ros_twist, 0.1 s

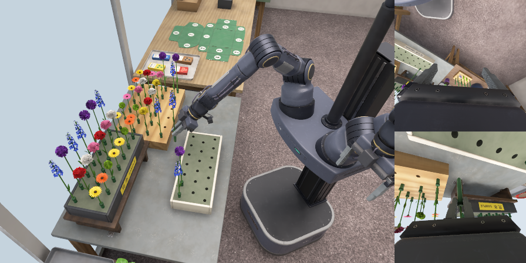R 631 -235 919, 66 -11 -74, 16 99 0, 13. L 301 370 1234, 19 0 -98, 0 100 0, 110. Base. Camera 865 609 1914, -25 -61 -75, -93 37 1

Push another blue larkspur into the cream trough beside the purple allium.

right_twist: {linear: {x: 0.019, y: 0.237, z: -0.004}, angular: {x: 0.00, y: 0.00, z: 0.00}}
right_gripper: {position: 0.013}
left_twist: {linear: {x: 0.000, y: 0.000, z: 0.000}, angular: {x: 0.00, y: 0.00, z: 0.00}}
left_gripper: {position: 0.110}
cmd_vel: {linear: {x: 0.000, y: 0.000}, angular: {z: 0.00}}
